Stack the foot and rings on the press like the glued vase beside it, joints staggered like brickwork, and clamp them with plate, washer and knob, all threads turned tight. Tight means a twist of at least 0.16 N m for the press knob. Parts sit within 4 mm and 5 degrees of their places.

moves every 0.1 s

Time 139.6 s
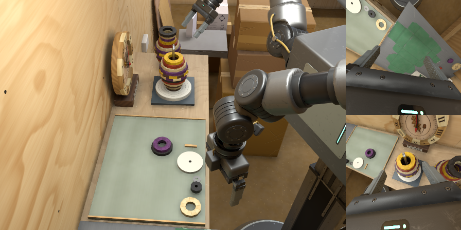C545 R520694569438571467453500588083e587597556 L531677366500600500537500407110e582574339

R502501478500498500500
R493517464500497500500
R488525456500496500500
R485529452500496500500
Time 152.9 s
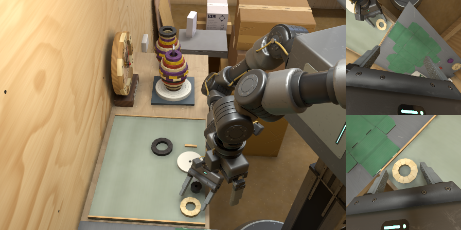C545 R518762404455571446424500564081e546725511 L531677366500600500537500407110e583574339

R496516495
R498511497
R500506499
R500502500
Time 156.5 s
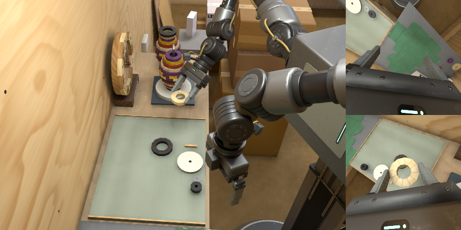C545 R508720496443571458441500581071e566625564 L531677366500600500537500407110e582574339

R494478554501504500500e532460494
R495478554501504500500
R496478554500505500500
R496478554500504500500
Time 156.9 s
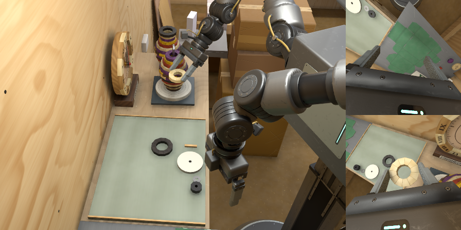C545 R506711518441571462446500584071e578609561 L531677366500600500537500407110e582574339

R495478555500504501500
R494479554500504500500
R494480554500504500500
R495483555501503500500
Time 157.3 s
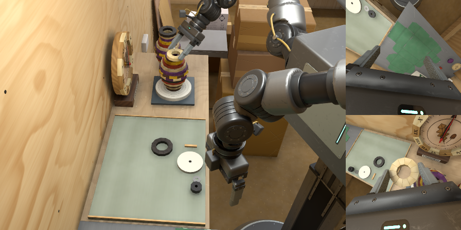C545 R504702541439571465451500587071e586603559 L531677366500600500537500407110e583574339

R496488553500503500500
R496497543500502500500
R497506530
R498509516
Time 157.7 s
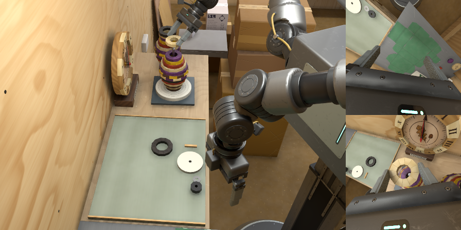C545 R502700559438571467453500588071e586605560 L531677366500600500537500407110e583574339

R499507506
R500503501
hold
R501500499
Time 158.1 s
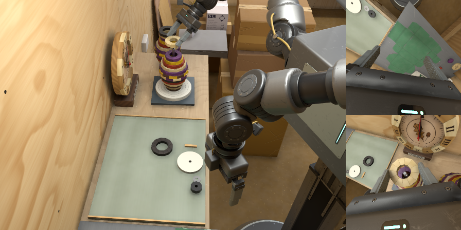C545 R502702561438571467453500588071e586607561 L531677366500600500537500407110e583574339

hold
hold
hold
R500506499
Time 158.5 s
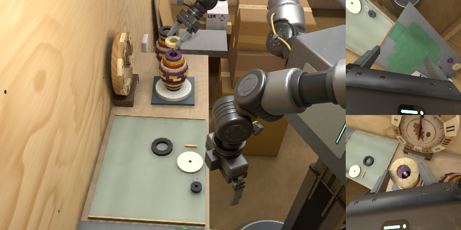C545 R502702561438571467453500588071e586607561 L531677366500600500537500407110e583574339

R500513499
R500522499499500500500
R500528500499500499500
R500526501
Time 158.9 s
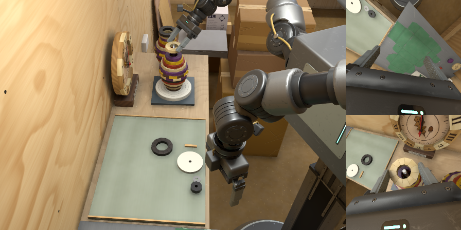C545 R502711561438571466453501588071e583612563 L531677366500600500537500407110e583574339

R500519501
R500511500
R500505499500500500511
R501501499
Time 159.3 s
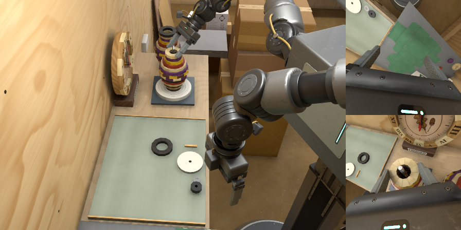C545 R502716561438571466453502588071e581616564 L531677366500600500537500407110e583574339

hold
hold
hold
hold
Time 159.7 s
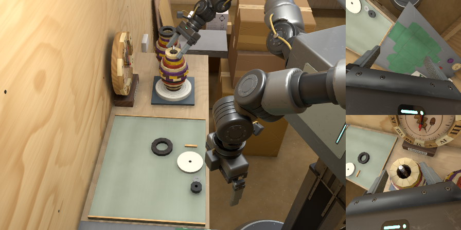C545 R502717561438571466453502588082e581616565 L531677366500600500537500407110e583574339

hold
R504493502
R508484504
R515471508
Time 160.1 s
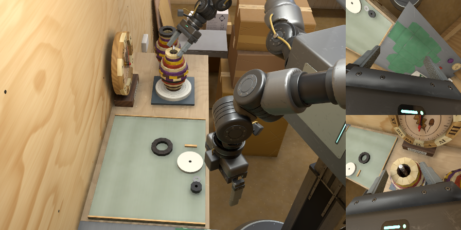C545 R503714562438571466453502588082e582614564 L531677366500600500537500407110e583574339

R521462510
R524457511
R523459508500500500511
R516472498
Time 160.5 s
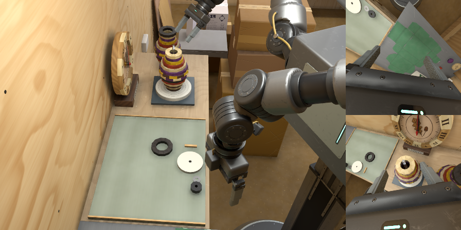C545 R512697566438571466453501588082e592602559 L531677366500600500537500407110e582574339

R508488485
R499506471
R493518460
R491525454500500500500
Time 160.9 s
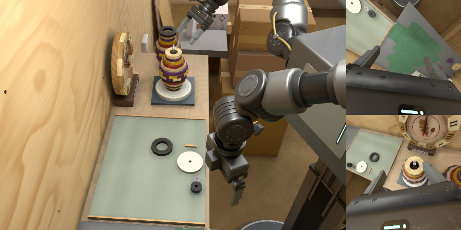C545 R513698556438571466453501588093e593599557 L531677366500600500537500407110e583574339

R491525452
R492525452
R492525452
R491526452500500501500
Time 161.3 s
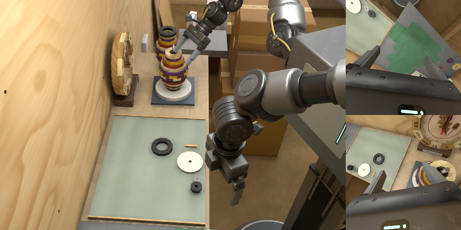C545 R509708535438571467453501588093e585604560 L531677366500600500537500407110e583574339

R491526452
R491525452
R491525452500501500500
R491525452
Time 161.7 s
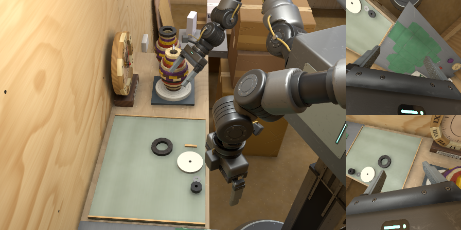C545 R505719516437571467454501589093e574618564 L531677366500600500537500407110e583574339

R491526451
R491526452
R491526452
R491526452
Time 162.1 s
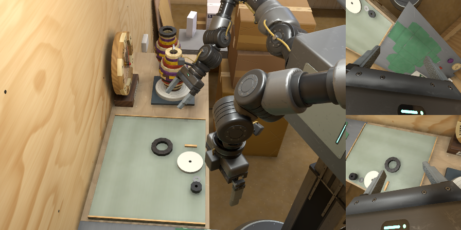C545 R502730495437571467454501589093e560639565 L531677366500600500537500407110e583574339

R491526453
R490530457
R489536463
R488542473501501500500
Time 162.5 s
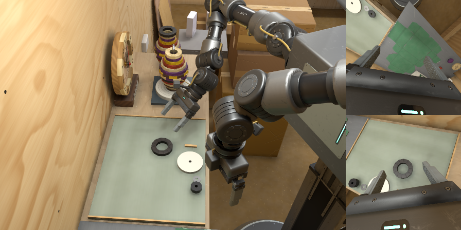C545 R497743477437571467454501589093e548663559 L531677366500600500537500407110e583574339

R489543484
R491535492500500500500
R494525496
R497515498
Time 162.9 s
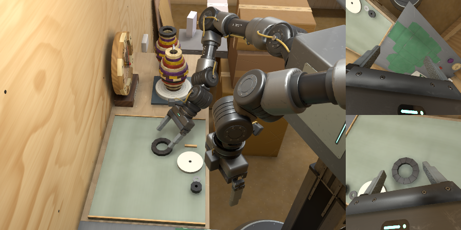C545 R493758473437571468455500589093e544677553 L531677366500600500537500407110e583574339

R499508499
hold
hold
R500500500
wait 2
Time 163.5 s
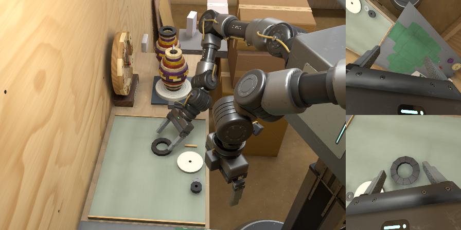C545 R493760472437571468455500589093e543678552 L531677366500600500537500407110e583574339

hold
R497505498
R494511496
R493515496
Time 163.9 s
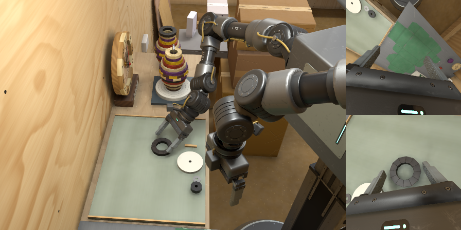C545 R491763471437571468455500589093e543680551 L531677366500600500537500407110e583574339

R495515498
R497511499
R499506499
R500502499
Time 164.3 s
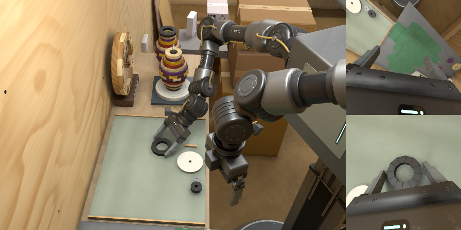C545 R490767471437571468455500589093e542684549 L531677366500600500537500407110e583574339

hold
hold
R500500500500500500473
hold
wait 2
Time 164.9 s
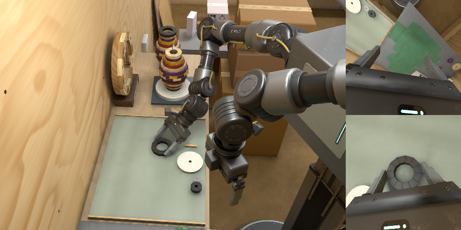C545 R490767471437571468455500589084e542684549 L531677366500600500537500407110e583574339

hold
hold
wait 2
R500493500
R501484502
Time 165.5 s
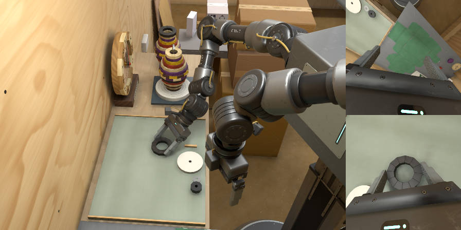C545 R490766471437571468455500589084e542683549 L531677366500600500537500407110e583574339

R502471510500499500500
R503462520500498500500
R504461531500496500500
R506465538500495500500
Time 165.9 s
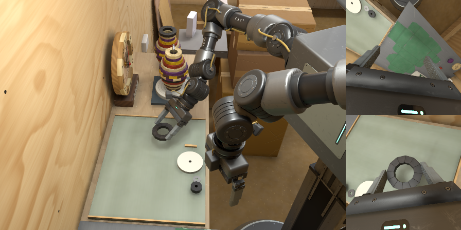C545 R491751481438571466451500587084e546669557 L531677366500600500537500407110e582574339

R506467542500495500500
R505467542500496500500
R505467542500496500500
R506467542500496500500e530450510
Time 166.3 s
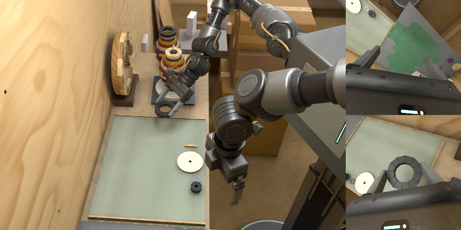C545 R494738498441571462446500584084e556646564 L531677366500600500537500407110e582574339

R506467542500495500500e530453506
R506467542500495500500
R506467543500496500500
R505467542500496500500
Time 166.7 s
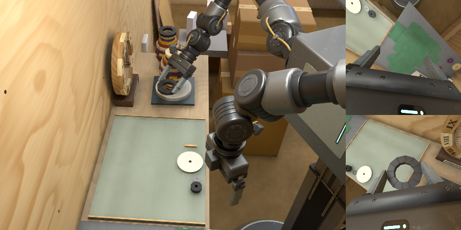C545 R496724516443571458441500581084e568627565 L531677366500600500537500407110e582574339

R505467541500496500500
R505467541500495500500
R506467542500495501500
R506468543500496501500
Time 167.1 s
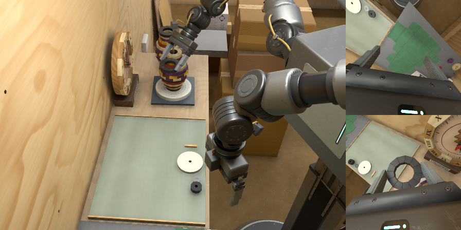C545 R498710534446571454435500576084e578613563 L531677366500600500537500407110e582574339

R506470544500496500500
R506473544500496500500
R505480545500497500500
R505488543
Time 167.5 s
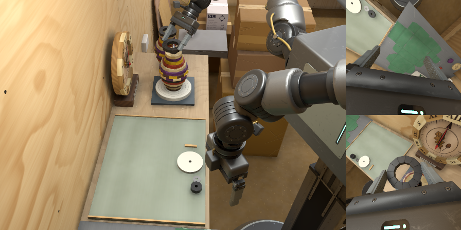C545 R501700553448571452432500573084e583608561 L531677366500600500537500407110e582574339

R504499533
R503507521
R501509510
R500506503
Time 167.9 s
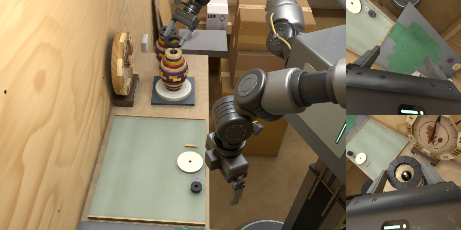C545 R502702561448571452432500573084e583611563 L531677366500600500537500407110e582574339

hold
hold
R501500499
hold
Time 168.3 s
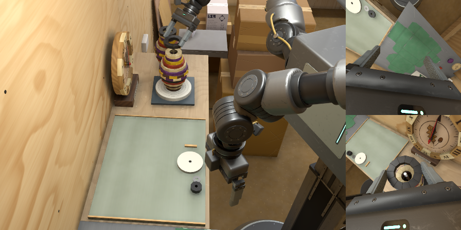C545 R502702560448571452432500573084e583612563 L531677366500600500537500407110e582574339

hold
hold
R500508499
R500517499
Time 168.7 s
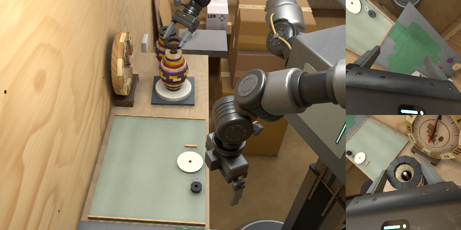C545 R502705560448571452432500573084e583612563 L531677366500600500537500407110e582574339

R500523500499500501500
R500522501
R500517500
R500509500500500500511
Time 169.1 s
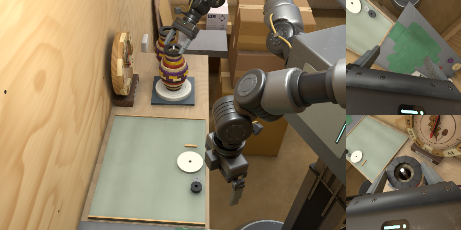C545 R502713560448570451432500573084e580618565 L531677366500600500537500407110e582574339

R501503499
R501501499
hold
hold
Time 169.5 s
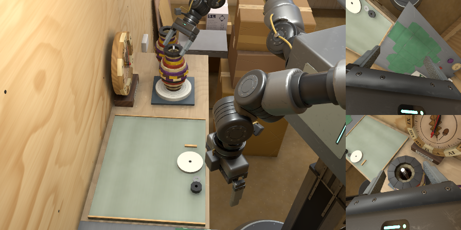C545 R502713560447570451432500573095e580619565 L531677366500600500537500407110e582574339

hold
hold
hold
hold
R503493502
